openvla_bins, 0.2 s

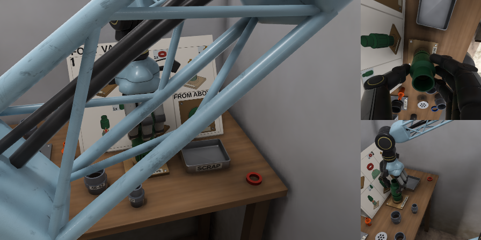R -96 9 745, 0 83 55, 34 52 -78, 52, tips 0 -35 176, 30 27 177, 0 41 179, -30 27 176. Camera 548, 0 -84 -55

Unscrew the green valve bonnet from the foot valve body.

128 128 128 128 128 128 90 128 123 129 128 130 128 128 133 128 128 129 128
